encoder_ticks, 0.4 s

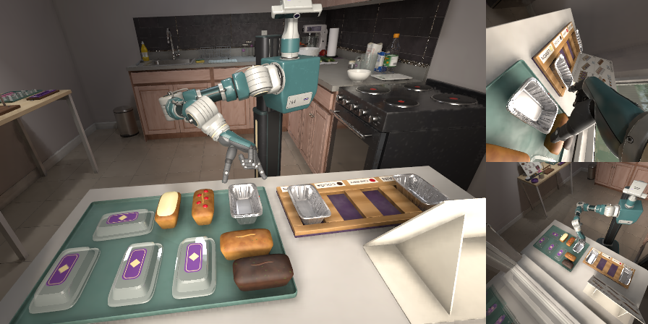R joints 119 115 -110 117 106 -59 -78, 393 -424 128, 49 -20 -85, 41 91 2, 70, tips 15 -13 123, 15 101 125, 6 44 74, -10 40 66, -22 39 59. Torso joints 595. Base. Camera 922 -718 516, -77 42 -49, 50 87 -4
3404,3359,794,3382,3256,1378,1161,70,15,-13,123,15,101,125,6,44,74,-10,40,66,-22,39,59,595,0,0,2048

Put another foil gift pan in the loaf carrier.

3392,3374,758,3376,3252,1413,1128,70,15,-13,123,15,105,124,6,44,74,-10,40,66,-21,38,59,595,0,0,2048
